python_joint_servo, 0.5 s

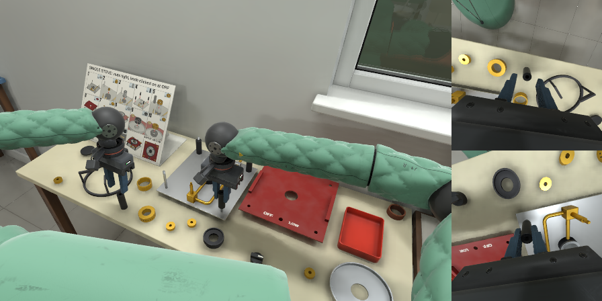R joints 101 -2 -94 104 -80 83 -87, 509 306 89, 0 0 -100, -22 98 0, 20. L joints 57 119 -58 140 106 -85 37, 328 560 102, -11 -2 -99, -22 98 0, 40. Torso joints 458. Base. Camera 68 -67 731, 60 49 -63, 64 -76 2
right.servo_j([1.769, -0.032, -1.633, 1.821, -1.399, 1.453, -1.526])
right.gripper.move(0.020)
left.servo_j([0.991, 2.083, -1.005, 2.449, 1.843, -1.485, 0.640])
left.gripper.move(0.040)
torso.move(0.458)
base.move(0.000, 0.000, 0.000)

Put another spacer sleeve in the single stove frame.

right.servo_j([1.747, -0.035, -1.657, 1.825, -1.426, 1.435, -1.522])
right.gripper.move(0.040)
